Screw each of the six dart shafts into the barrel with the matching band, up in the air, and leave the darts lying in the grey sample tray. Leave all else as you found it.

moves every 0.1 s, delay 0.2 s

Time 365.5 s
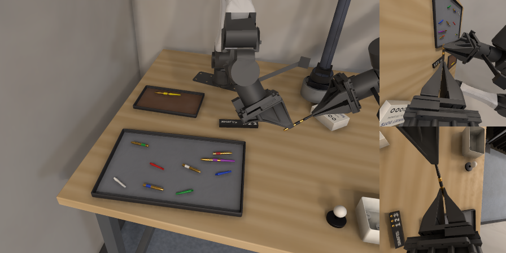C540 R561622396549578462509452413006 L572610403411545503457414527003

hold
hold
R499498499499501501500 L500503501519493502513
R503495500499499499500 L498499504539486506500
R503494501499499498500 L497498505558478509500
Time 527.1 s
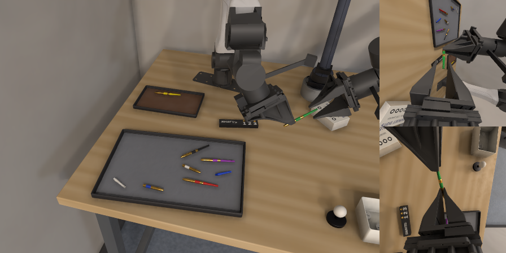C540 R562620398548585476514466407006 L571609404410544505459413529026

R489504500499498503500 L499497499501499501500
R477512499499496507500 L497492499505498503500
R456521498500494513500 L496490500517494505500
R433530496502494518500 L495488501531489508500
R415535496504494523500 L494487503549482510500
R404535498506494527500 L494485504563476512500
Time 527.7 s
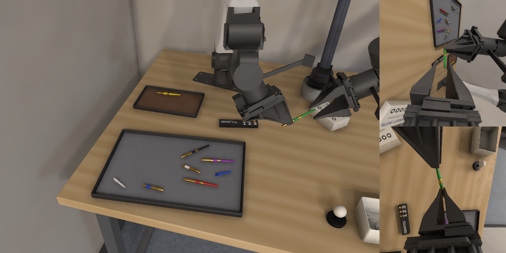C540 R559620398547585476516465408006 L571609404410544505458413527026

R398531503508493528500 L494485503573471514500
R396526509510493528500 L495486502579467515500
R396523515512492527500 L495485502581465516500
R396521521515491526500 L495485501581464516500
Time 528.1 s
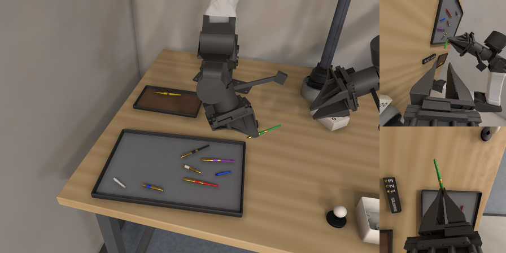C540 R540628395534592479521470407006 L571609404408539505461408494026

R398520528516491524500 L495485500580463516500
R401520531517491523500 L495486499579463517500
R406524528514493520500 L495485498577463518500
R415530522511495517500 L494484497574463519500
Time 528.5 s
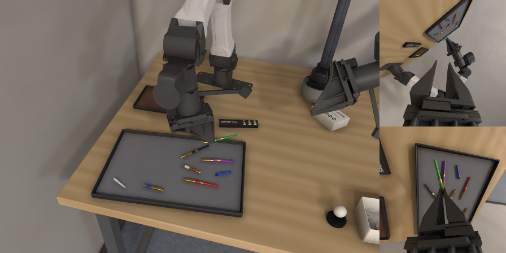C540 R511634397511599487529485406006 L571608404404527499482434427026

R440538515507498511500 L494484497567465519500
R466544509505499505500 L494484497558470518500
R488539506503500501500 L495486498541478514500
R500531508504500498500 L495488499525486510500
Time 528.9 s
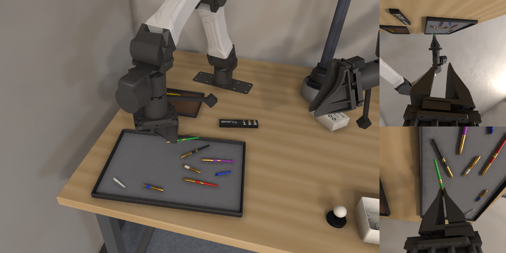C540 R491639403497600497532498405006 L571608404403522486509481402026

R505523509
R504515507503499498512
hold
L496491500501499503500
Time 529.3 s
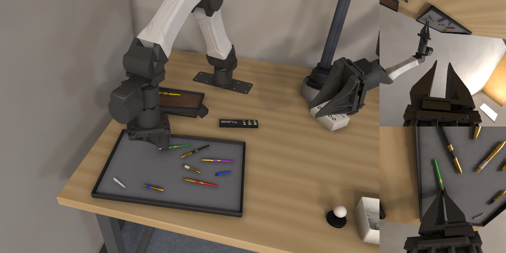C540 R485647405495600500532502405006 L570607403405521475529519406026

hold
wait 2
R504498507503500499500 L498494499513493504500
R504483505501501499500 L499496499527487507500
R505469504501507499500 L498496498544478511500
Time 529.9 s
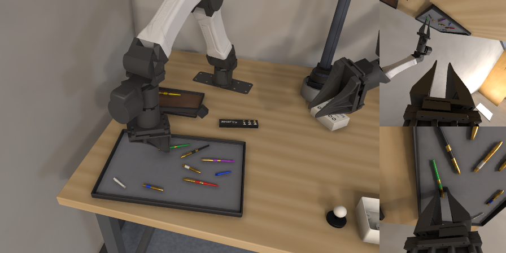C540 R485647404495600499532500405018 L570607403406521474531522407026

R504458499502517498504 L498496496559471516500
R490460479500536498500 L498497495569466519500
R471468455496556500500 L498496494575463521500
R453482439494568501500 L499497495577463522500
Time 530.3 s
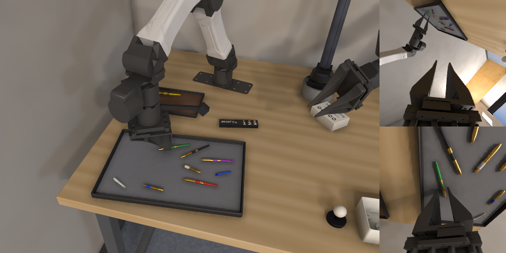C540 R486644405497600502528503404022 L570606403408522468539549422026

R441502435493573499500 L500498495576464521500
R438519444495569496500 L502503495570467519500
R441523455495561495500 L504508495561471515500
R452518467495544497500 L505508495
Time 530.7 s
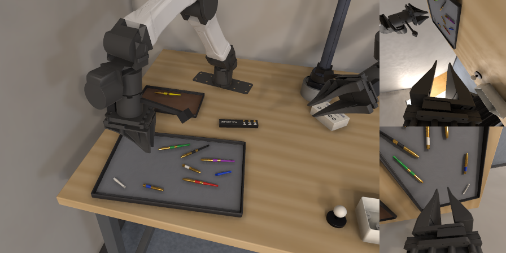C540 R475635389492599493482492402022 L570606403414530459542587476026

R465512478495528498500 L504508496527486505500
R479507487 L504508497514492502500
R490506494499508498500
hold
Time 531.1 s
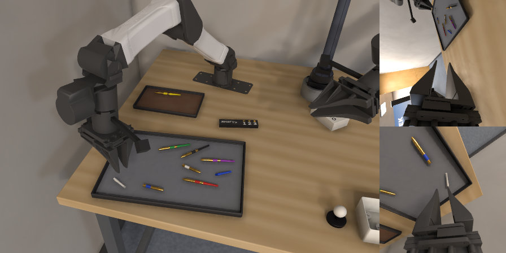C540 R461639379490599491446487417022 L570607403418537457533593519026

hold
hold
hold
R499512498500501499500
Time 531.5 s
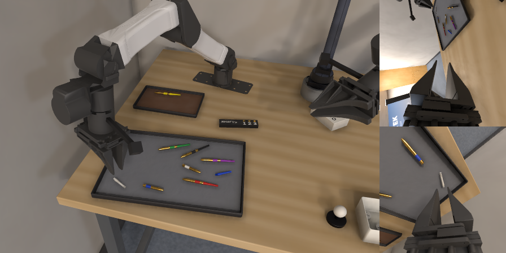C540 R459639378490599491443486419022 L570607403418538457531592522026

R497518495499500500500
R495525493499501500500
R493532493498502500500
R494538495499502499500
R495541497500502498500
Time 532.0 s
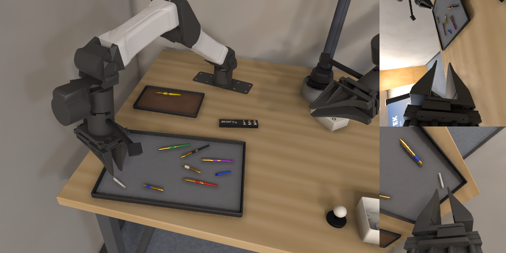C540 R459639377489599490443485419022 L570607403418538457531592522026

R498537500502502497500
R500531503502502496500
hold
hold
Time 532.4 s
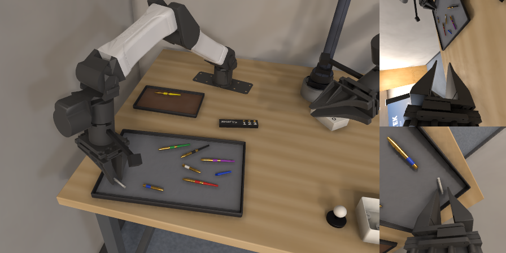C540 R458646376489599490443485419022 L570607403418538457531592522026

R501522504502502497478
hold
hold
R498520501
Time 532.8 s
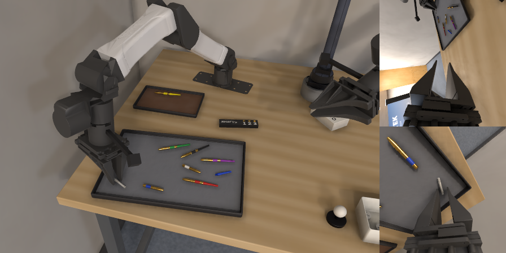C540 R458647376490599489443485419020 L570607403418538457531592522026

hold
R498520501
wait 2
R501499502501501499500 L501500499500500499510
R505479504501500499500 L499494500500500501500
R512464503500497498500 L498493501
R523451502498494496500
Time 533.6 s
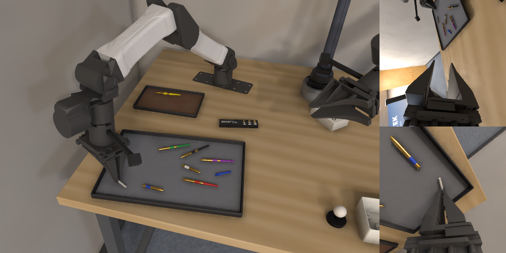C540 R459647377491599490442487419005 L570607403418538457531592522036

R544445495496488495500
R568446488493481493500 L499493500500500501500
R589449483491475492500
R604456480489471491500
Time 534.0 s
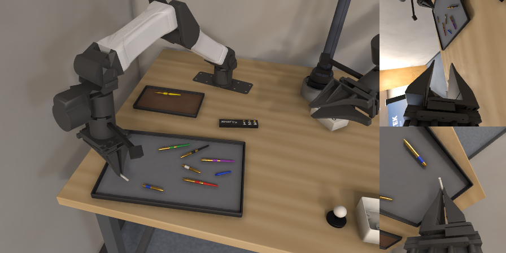C540 R462641378494599490444489418005 L570607403418538458531593522036

R610466487491470490500
R607474495492470489500
R603476503492471489500
R601474508492472489500 L499493500
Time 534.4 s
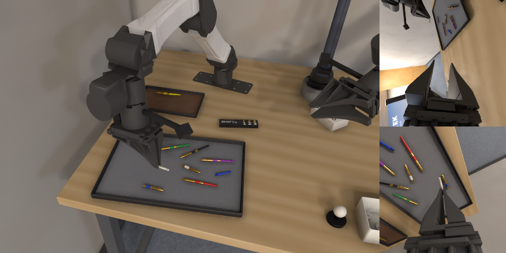C540 R488630373504599484464487408005 L570607403418538458531593522036

R601472514491472489500
R601471519491472489500
R601472525492472488500
R600475531493473488500
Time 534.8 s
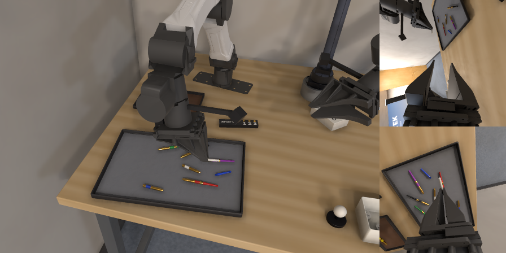C540 R514627376517597484485487402005 L570607403418538458531593522036

R597478538494474488500
R593481543495475489500
R586481545496479490500
R576482544497483491500
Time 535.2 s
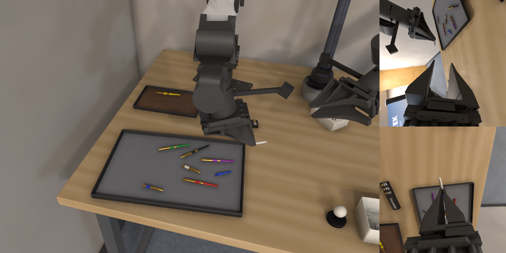C540 R540622384529595487507484402005 L570607403418538458531593522036

R560484536498488493500
R544487527499492496500
R527490516499496497500
R515493508
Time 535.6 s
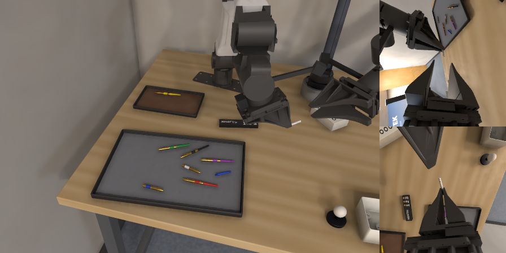C540 R560619396537592492524482404005 L570607403418538458531593522036

hold
R504495502
hold
hold
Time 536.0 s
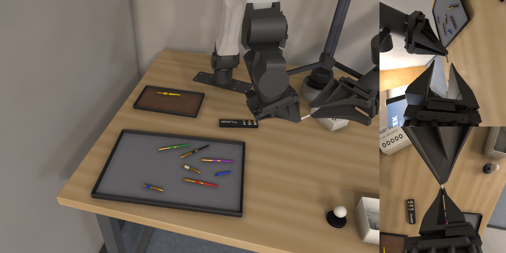C540 R565618399538592494526483405005 L570607403418538458531593522036

hold
R507491503499500496500 L499495499496501499500
R511488504499499492500 L500497498493502498490
R515485505500499489500 L500497498492502497500
R517483505500498487500
R515484505
hold
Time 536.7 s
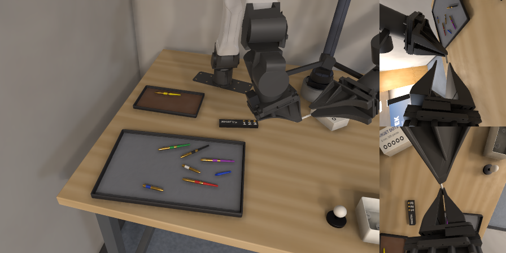C540 R566618399540591494526483405005 L570607403418538457532593519026

R509489504
hold
hold
L499494498498499501474
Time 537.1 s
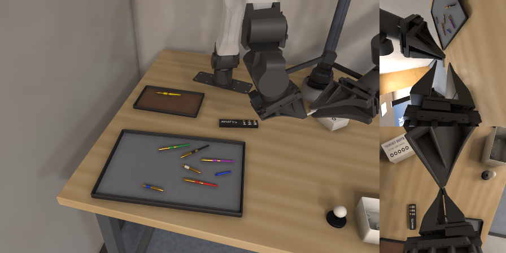C540 R568615399547588495525481405005 L570607403418538457534593516026

hold
hold
hold
hold
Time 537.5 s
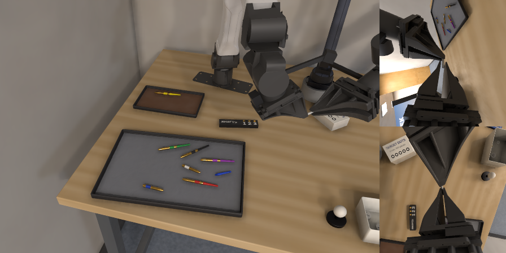C540 R568615399547588495525481405005 L570607403418538457534593515010

hold
R504493503499500498517
hold
hold
hold
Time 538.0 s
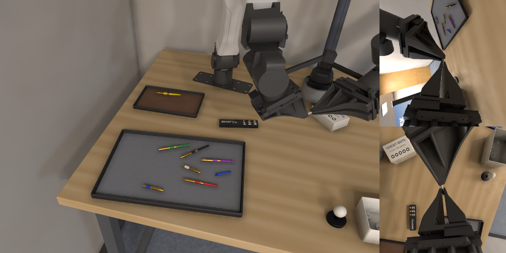C540 R568615399548588495525481405018 L570607403418537457534593515003

R496497502501500500500
R481502501504501505500
R461508496507506512500
R437513488512515520500
R414519478514524528500
R398526473516532535500
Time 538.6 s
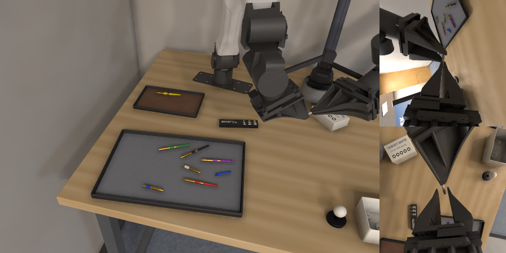C540 R567615400547588497525483405022 L570607403418537457534593515003

R392530474517537538500
R390530475516539540500
R390530476514539539500
R390530476510537538500
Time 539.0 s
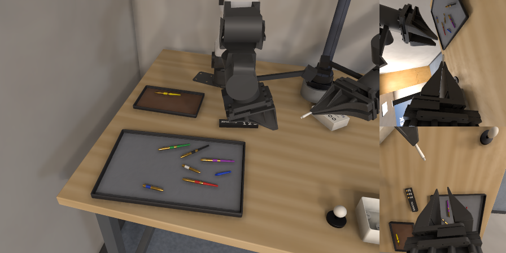C540 R546619392526596497506495400022 L570607403418537457534593515003

R397536480508534533500
R409546486506528528500
R430549495505521520500
R455546502505513511500
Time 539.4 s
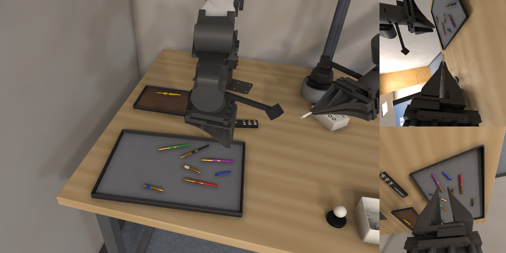C540 R520626385496600502476501403022 L570607403418537457534593515003

R476538505504507505500
R489528506504503501500
hold
hold
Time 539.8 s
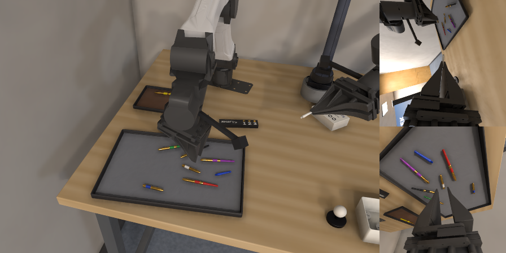C540 R504636385483598509460501408022 L570607403418537457534593515003

hold
R498510502
hold
hold
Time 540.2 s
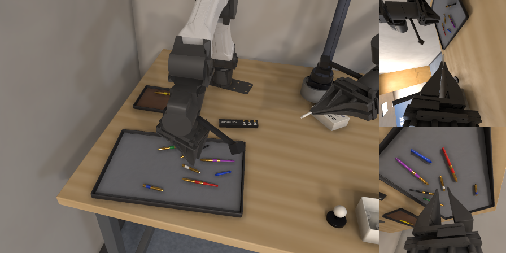C540 R504638385483598509460502408022 L570607403418537457534593515003

R498512500501500499500
R499515497500499498500
R498522496499499498500
R498528496498498497500
R497534500
R497536503501499497500
R498532506503499497500
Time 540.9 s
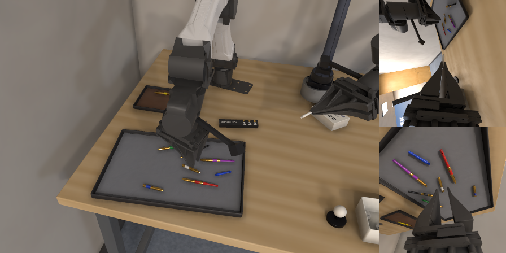C540 R504639384483598508460500408022 L570607403418537457534593515003

R499526506503500497500
R499520506
R500515505503500498500
hold
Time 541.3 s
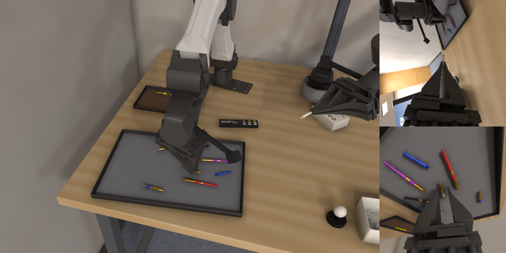C540 R503645385484598508461501408022 L570607403418537457534593515003

R500513505
R500513505503500499479
hold
hold
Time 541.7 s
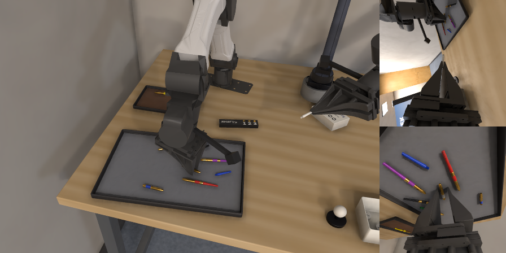C540 R503646385485599508461502408022 L570607403418537457534593515003

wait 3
R502496505502499499500
R506479505501498499500
R513465507502489496500
R521452509502478493500
R531446509499457489500
R541447511496438485500
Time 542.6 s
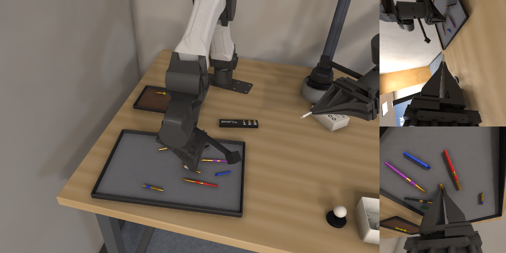C540 R504646386486599510462504408006 L570607403418537457534593515003

R547457519496425483500
R548468526496419482500
R543475528496418483500
R536479528494418484500
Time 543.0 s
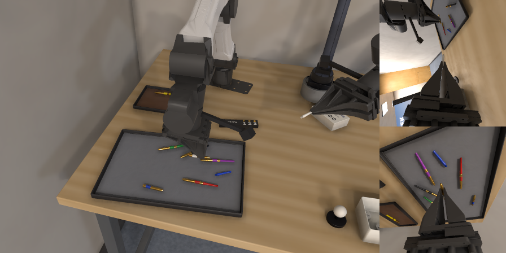C540 R511635388491599506495505400006 L570607403418537457534593515003

R531482525492419485500
R526484520489419486500
R523485516486419487500
R520486513484420487500
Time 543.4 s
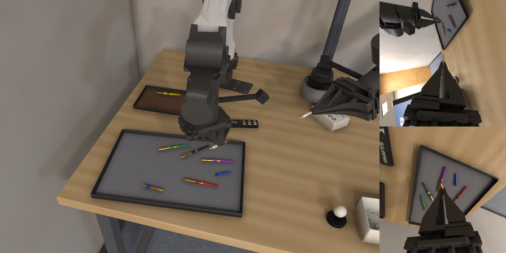C540 R520631393503600501556499417006 L570607403418537457534593515003

R519488510482420488500
R518489506480421488500
R518490502478421488500
R519491499476421489500
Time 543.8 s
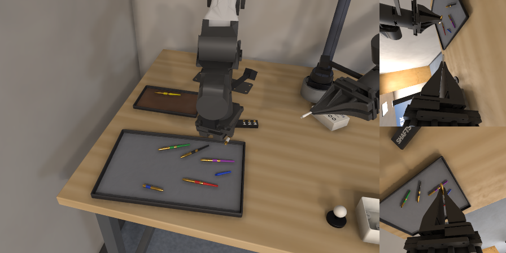C540 R526628398514599498593486466006 L570607403418537457534593515003

R521491495474422489500
R524490491473422489500
R527489488471423489500
R531488485469424489500
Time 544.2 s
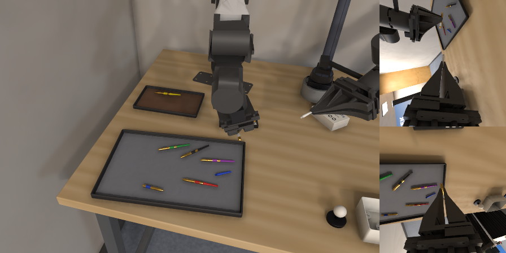C540 R530627399525597496593477529006 L570607403418537457534593515003

R535487485467425489500
R539486485466426489500
R544483485464428489500
R548481485464430489500
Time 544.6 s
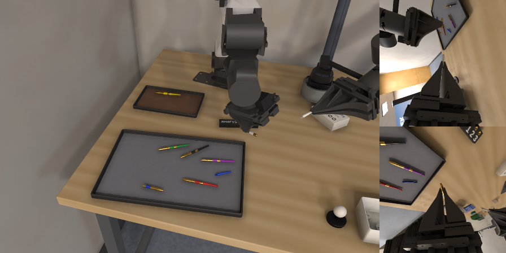C540 R536626396536593495557482580006 L570607403418537457534593515003

R552480489466437489500
R553480494470446490500
R547482500
R538485505486476494500
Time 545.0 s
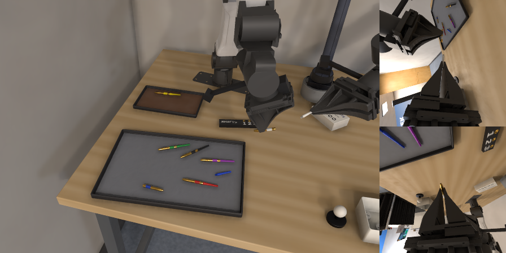C540 R546623394547588495504503600006 L570607403418537457534593515003

hold
hold
hold
hold
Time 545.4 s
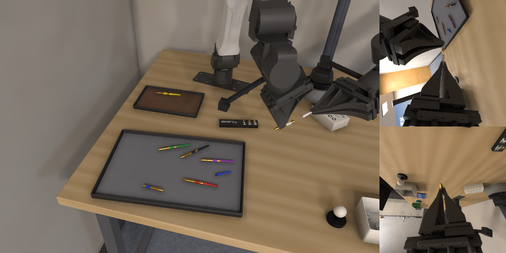C540 R556620394552585497475518595006 L570607403418537457534593515003

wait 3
R506494502498498497500 L499495498499499501500
R508493503498498496500 L499495498500499501500
R509493504499498495500 L499495497
R510493504499498494500 L499495497501498502500
hold
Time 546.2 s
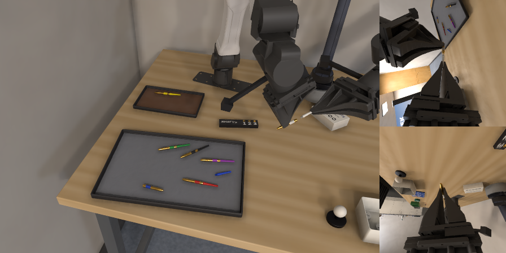C540 R557619394553585497474519595006 L570607403418537457534593515003

hold
R507494503
hold
hold
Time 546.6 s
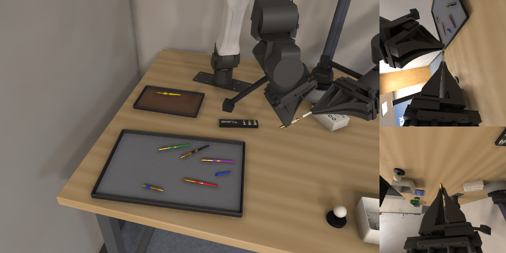C540 R559619395556583498475519595006 L570607402418537457534593516003

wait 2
R507494503499499497500 L499495498
R509493504499498495500
R511492504499498494500
R513492505499498493500
R512492504499498493500
hold
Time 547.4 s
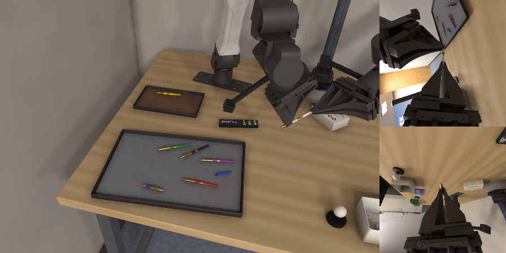C540 R560619395557582498475519595006 L570607402418537457534593516003

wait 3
L497492499481508496500
L496490501461517491500
L496490502442525486500
L496489502427532482500
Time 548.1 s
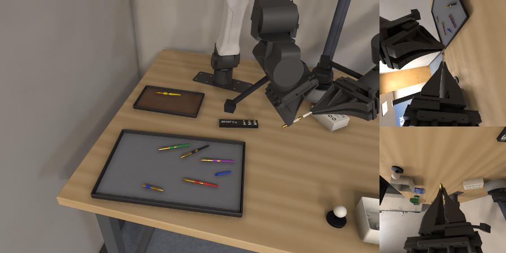C540 R560619395558581499475520595006 L570607402418537456535593513003

L496489502419536480500
L497489501413539480500
L497490501410541480500
L497491501408543480500
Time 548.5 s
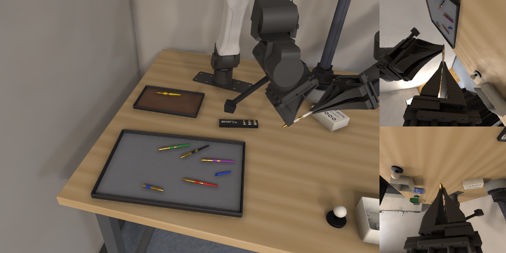C540 R560619395558581499475519595006 L570606403413528460544580459003

L498494502407544480500
L499497502407545480500
L499500502407545480500
L500502501407545481500
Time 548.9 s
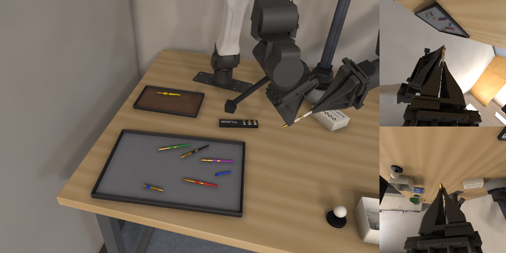C540 R561619395559581499475520595006 L570606403406520474531524408003

L500503501407545482500
R508493504 L500503501408544482500
L501504501408543483500
L501504500408542483500
